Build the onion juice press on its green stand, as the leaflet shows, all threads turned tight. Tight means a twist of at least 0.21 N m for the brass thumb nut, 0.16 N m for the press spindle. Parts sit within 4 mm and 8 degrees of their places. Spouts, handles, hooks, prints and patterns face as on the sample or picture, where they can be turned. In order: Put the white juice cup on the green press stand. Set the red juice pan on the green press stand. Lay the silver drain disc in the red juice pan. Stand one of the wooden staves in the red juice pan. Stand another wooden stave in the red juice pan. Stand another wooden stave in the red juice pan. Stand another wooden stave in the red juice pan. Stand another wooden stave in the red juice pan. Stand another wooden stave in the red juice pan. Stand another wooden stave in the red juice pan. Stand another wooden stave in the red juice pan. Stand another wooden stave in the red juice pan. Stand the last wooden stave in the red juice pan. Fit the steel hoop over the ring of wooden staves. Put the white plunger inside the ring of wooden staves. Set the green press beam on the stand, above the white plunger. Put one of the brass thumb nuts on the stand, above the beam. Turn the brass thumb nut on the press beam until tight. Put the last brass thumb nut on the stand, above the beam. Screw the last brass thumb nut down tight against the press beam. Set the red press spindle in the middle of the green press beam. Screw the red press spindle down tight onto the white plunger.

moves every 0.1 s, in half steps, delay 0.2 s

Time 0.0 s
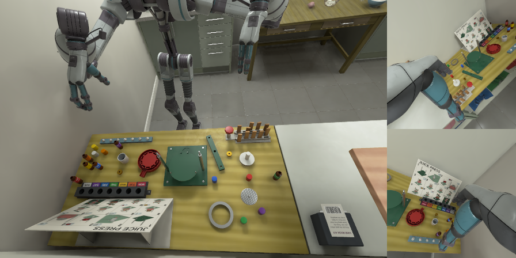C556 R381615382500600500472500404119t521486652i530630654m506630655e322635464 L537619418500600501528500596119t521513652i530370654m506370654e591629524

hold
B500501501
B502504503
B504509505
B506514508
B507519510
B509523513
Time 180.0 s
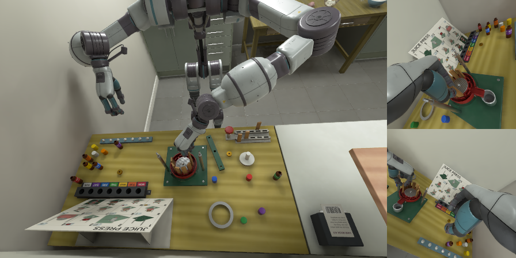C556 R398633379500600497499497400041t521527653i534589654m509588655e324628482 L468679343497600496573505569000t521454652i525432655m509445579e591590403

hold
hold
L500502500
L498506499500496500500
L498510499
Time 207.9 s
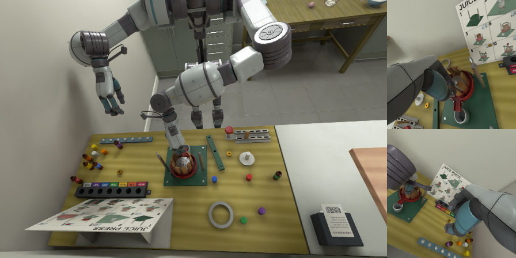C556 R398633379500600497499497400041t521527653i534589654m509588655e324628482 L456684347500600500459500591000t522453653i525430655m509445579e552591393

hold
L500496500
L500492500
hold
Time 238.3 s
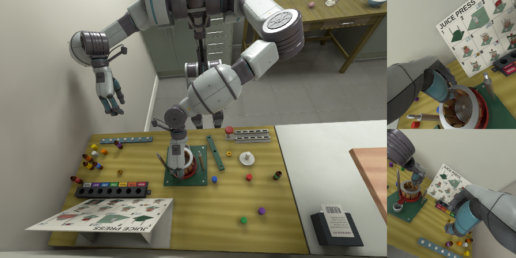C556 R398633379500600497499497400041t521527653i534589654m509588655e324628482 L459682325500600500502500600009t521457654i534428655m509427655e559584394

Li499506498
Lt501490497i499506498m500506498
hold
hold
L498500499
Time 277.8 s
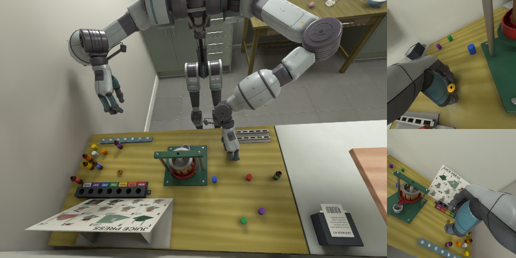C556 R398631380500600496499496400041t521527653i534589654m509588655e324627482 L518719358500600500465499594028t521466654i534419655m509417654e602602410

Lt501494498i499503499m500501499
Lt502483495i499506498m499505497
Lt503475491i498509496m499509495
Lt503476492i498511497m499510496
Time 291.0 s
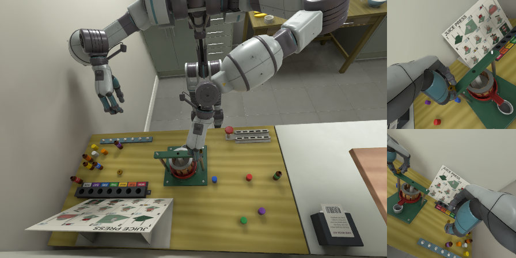C556 R398631380500600496499496400041t521527653i534589654m509588655e324627482 L482664337501600501542499591017t522461653i533426655m509422654e592570407

L502498494499554502500
L502498494501552504500
L500498494501552502500t501473491e521572500
L500498494499554502500e518606497
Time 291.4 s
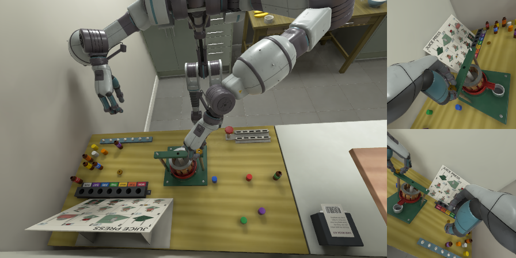C556 R398631380500600496499496400041t521527653i534589654m509588655e324627482 L482664337501600500576499565017t522461653i533426655m509423654e596574408

L500500494499556502500e507618496
L500500494501556502500t500477492i499511496m500509496e492614493
L500500494502558501500t500490498i499505499m500504499
L500500494502558501500t500501500i499500500m499500500
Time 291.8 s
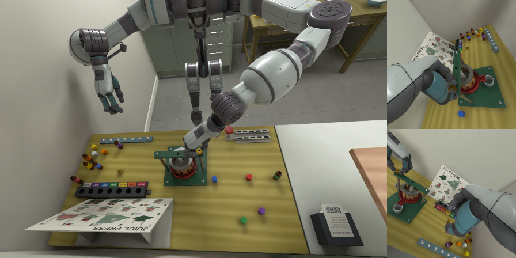C556 R398631380500600496499496400041t521527653i534589654m509588655e324627482 L482664337500600500596500529017t522462653i533426655m509423654e598596407

L499500496502540501500i499500500m499500500
L499502496502514501500i500500499m500499499
L499500496500482500500t499500500i500500499
L501500498500456500500t498501500i500498500m500497500
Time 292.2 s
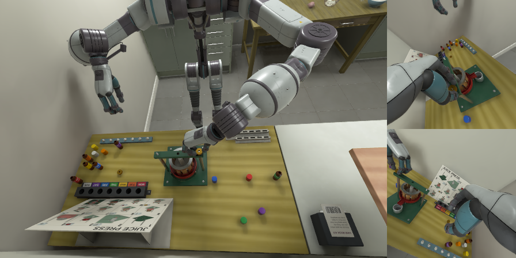C556 R398631380500600496499496400041t521527653i534589654m509588655e324627482 L482664336500600500600500496021t524465654i533424655m508422654e592603405

L501498498502442501500t498504499i500493500m500494501e533458514
L500500500501438502500t498508499i500487500m500490501e529442513
L498498499499440502500i500487499
L499500502500440500500i500494500
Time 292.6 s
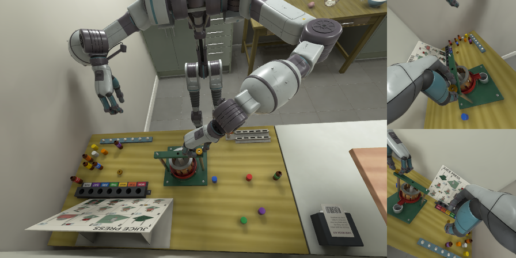C556 R398631380500600496499496400041t521527653i534589654m509588655e324627482 L482664336500600501594500533032t522469653i534417655m508415654e598595407

L499500502500442500500t500501500e499436502
L500498500500442500500i500502500
L498498499500442500500
L498500499500438500500i500501500e483484493
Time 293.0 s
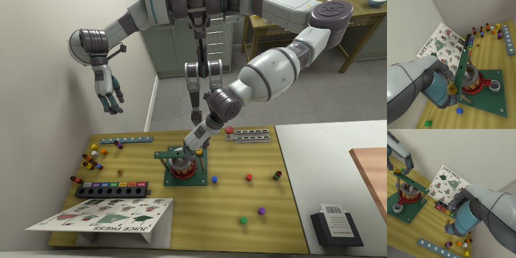C556 R398631380500600496499496400041t521527653i534589654m509588655e324627481 L482664336500600501572500570042t521473653i534411655m508411654e599583408

L501500498500432500500
L500498500501428498500e465494483
L498502501501416498500
L498500499501404498500e426496467
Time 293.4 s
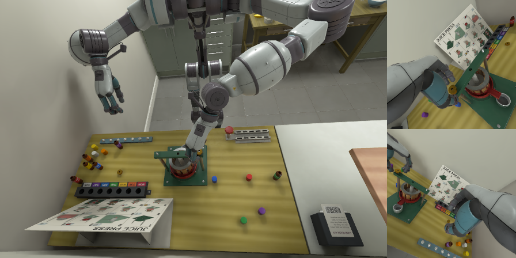C556 R398631380500600496499496400041t521527653i534589654m509588655e324627481 L482664336499600501530499595041t521473653i533411655m508411654e594581406

L498502499501398498500
L499500498501396496500e398502465
L500502500501396496500
L499500502501396496500i500501500m501501500e394516470
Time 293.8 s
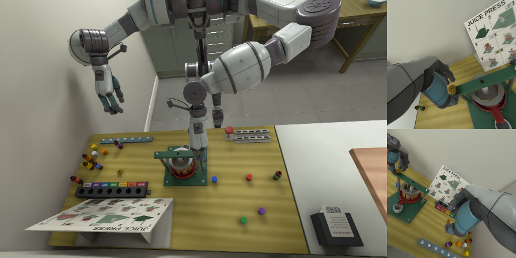C556 R398631380500600496499496400041t521527653i534589654m509588655e324627481 L482664336498600500468499595041t521473653i533411655m508411654e578581399

L499504504504396495500t500496500i500505500m501505500e392510476
L499500502506396495500e395500481
L498498501503410497500t500496500i500505500m500505500e411492490
L499502504503430497500t500497500i500505500m500505500e433492494
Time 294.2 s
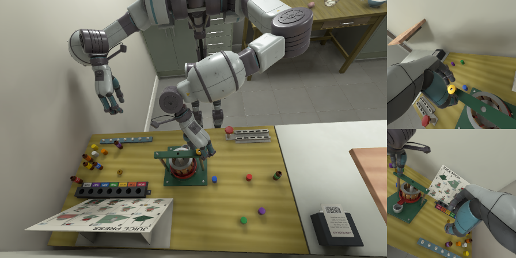C556 R398631380500600496499496400041t521527653i534589654m509588655e324627481 L482664335498600499411499546036t521471653i533414655m509414655e558583394

L499498504503460497500t500497500i500505500m500505500
L501500502502484499500t500497500i500505500m500505500
Lt500497500i500505500m500505500
Lt500496500i500505500m499500500
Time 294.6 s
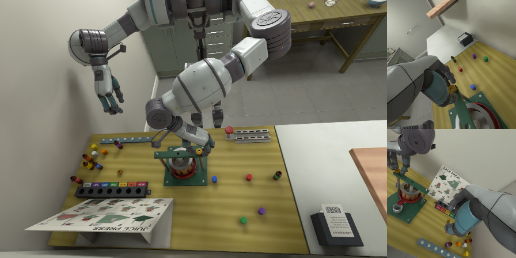C556 R398631380500600496499496400041t521527653i534589654m509588655e324627482 L482664336500600500400500505025t522467653i534421655m509421655e549582393

L498498499502504501500t500496500i500505500m500499500
L498500501500524500500t499500500i500501500m500501500
L498500499500550500500t500492498i499505498m500506498e530474505
L499500502500576500500t501482495i498510496m499511496
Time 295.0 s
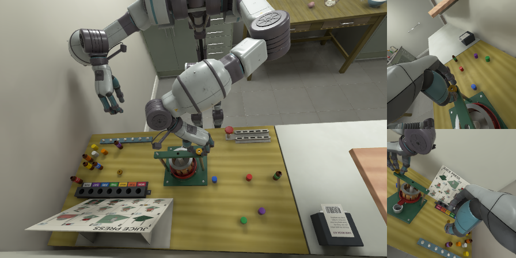C556 R398631379500600496499496400041t521527653i534589654m509588655e324627482 L482664336500600500401500512022t522465653i534424655m509421655e550582394

L499498502499592502500t503474491i498514494m499514494e571462515
L499498502499600502500
L501498502498604501500t502475492i498513496e595472525
L502498501498604501500t501476492m499514494
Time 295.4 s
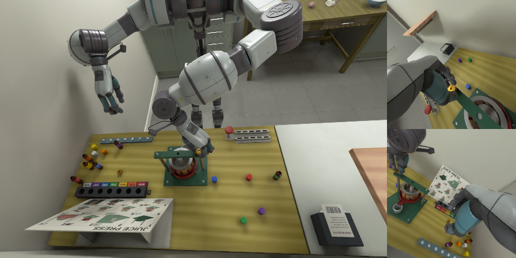C556 R398631380500600496499496400041t521527653i534589654m509588655e324627482 L482664336500600501427499568016t523462652i534428653m509423654e563575396

L502498501499604502500i497511497e601488533
L502498499499604502500
L504498499499602504500e592502534
L504498499499590504500
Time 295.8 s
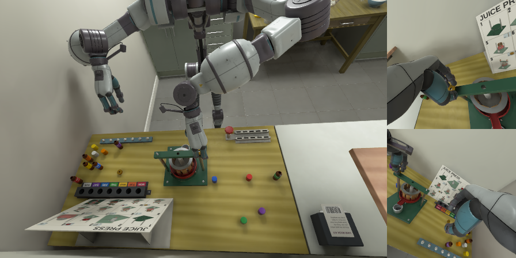C556 R398631380500600496499496400041t521527653i534589654m509588655e324627482 L481664336501600501496499600016t523462653i534428654m508424654e583572402

L503498497499578504500e545488524
L503500497501570502500
L504500495501562502500
L504500495501554502500
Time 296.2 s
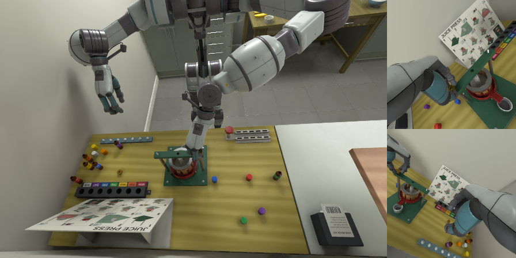C556 R398631380500600496499496400041t521527653i534589654m509588655e324627482 L481664337501600500554499584016t523462653i533428654m508424654e593570407

L504498495499550502500t499476492m500512495e514522502
L502500494499550502500e517550499
L502500492499554502500e521592498
L502500492501558502500e514620496
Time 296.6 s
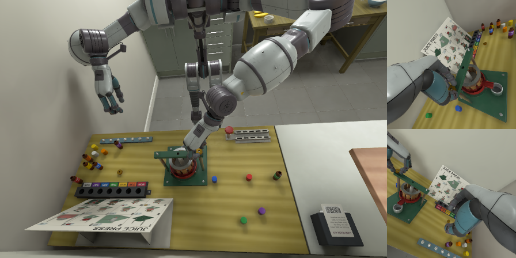C556 R398631380500600496499496400041t521527653i534589654m509588655e324627482 L482664337501600500579499561016t523462653i533428654m508424654e596576408

L502500492501558502500e497620495
L502502492501558502500t499486496i499506498m500507497e481600492
L502502492500560500500t500499500i500501500m500501500e465568485
L500502492500550500500t500501500i499500500m500499500e463538485
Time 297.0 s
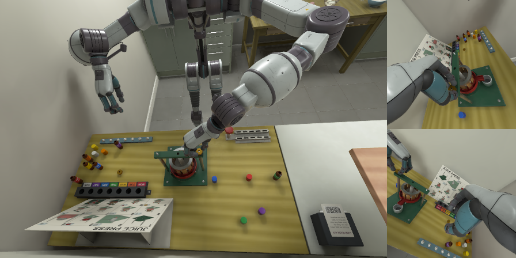C556 R398631380500600496499496400041t521527653i534589654m509588655e324627482 L482664337500600500597500523016t524462653i534428654m508424654e597599407

L500502494502526501500i499500500
L501502496502494501500t498500499
L501502496502464499500i500500499m500498500
L501500496502446501500t499503500i500497499m500495500e531458514
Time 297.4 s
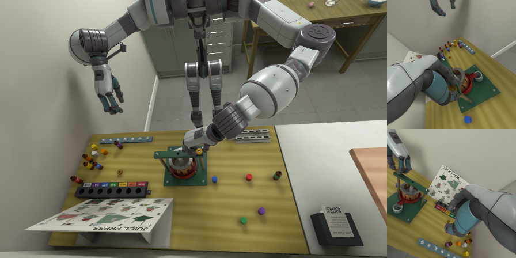C556 R398631380500600496499496400041t521527653i534589654m509588655e324627482 L482664336499600500600501497021t525466653i534425655m508423655e593603405

L501500498500440500500t498507500i500489499m500492500
L501498498500438500500t497511500i500484499m501490500e528442513
L499500502499438502500t498506500
L500500500499440502500t499501500i500496500e506438506
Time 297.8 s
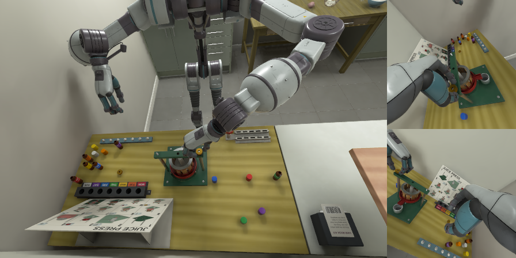C556 R398631380500600496499496400041t521527653i534589654m509588655e324627482 L482664336500600500595499532033t523470653i534417654m508417655e598593407

L498498499499442502500i500502501
L498496501500442500500e488456498
L499502502502440499500
L500500500500434500500
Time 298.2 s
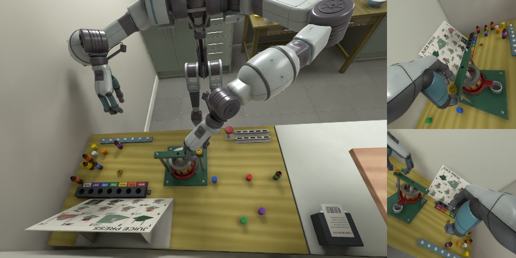C556 R398631380500600496499496400041t521527653i534589654m509588655e324627482 L482664336499600500572500570042t522474653i534411654m509411655e599583408

L501500498498430499500e471494485
L499500498501422498500
L498500499501408498500e434494470
L498500499501400498500
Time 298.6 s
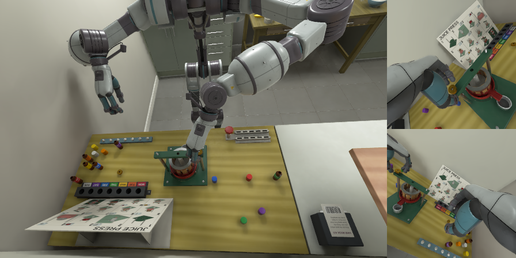C556 R398631380500600496499496400041t521527653i534589654m509588655e324627481 L482664336499600501522499597041t522473653i534412655m509411655e593581405

L498500499501396496500e404500465
L498502499501396496500
L498500499501396496500e395514468
L499504502503396497500t500497500i500504500m500504500e395518472
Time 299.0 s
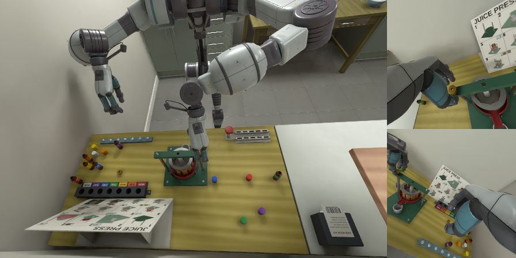C556 R398631380500600496499496400041t521527653i534589654m509588655e324627481 L482664335498600500450499586041t522473653i534412655m509411655e575582398

L499502502503396497500t500496500i500505500m500505500e393500480
L499500502504404495500i500505500m500505500e404496486
L499498504503420497500t500497500i500505500m500505500e421488493
L499502504503448497500t499497500i500505500m500505500
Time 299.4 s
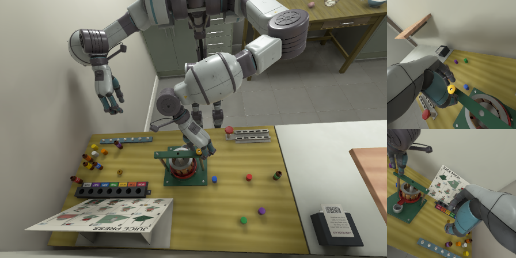C556 R398631379500600496499496400041t521527653i534589654m509588655e324627481 L482664335498600499407498537034t522470653i534416655m509415655e556583394

L499496502502476499500t499497500i500506500m500505500
Lt500497500i500506500m500505500
Lt500496501i500506500m500500499
Li500506500
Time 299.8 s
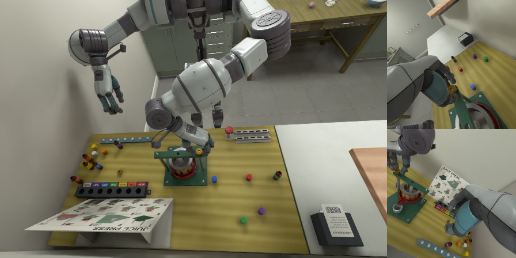C556 R398631380500600496499496400041t521527653i534589654m509588655e324627482 L482664336499600500400499506025t521467653i534422655m509421655e549583393

L498500499501504498500t500495500i500501500m500499500
L498500499501524498500t500495499i499503499m500503500e510484503
L498500499500548500500t501486496i498508497m500508498
L500500500499574502500t502478492i497514495m499512495e553466510
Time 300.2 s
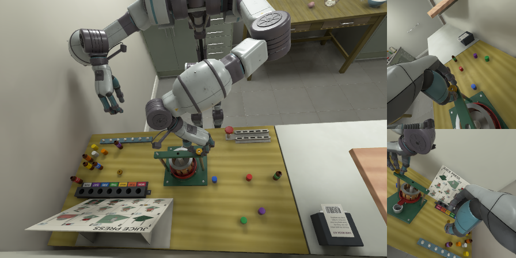C556 R398631380500600496499496400041t521527653i534589654m509588655e324627482 L482664336500600500400500509021t521464654i534425655m509420654e550582394

L502500501499592502500t502482494i498512496m499510496
L499498502498602501500t502480493i498512496m500510496e586466520
L500498500498604501500t502477492i498513495m500511495
L500498500499604502500t502475492i498513495m500512495e600480528
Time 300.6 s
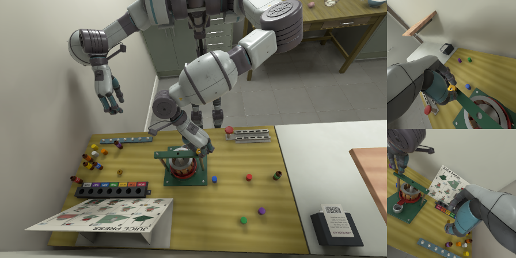C556 R398631380500600496499496400041t521527653i534589654m509588655e324627482 L482664336500600501428500569017t522462653i534427655m508423654e563575396

L502498501499602502500t502476492
L502498501499602502500e598498534
L502498499499602504500e590502536
L502498499499592504500
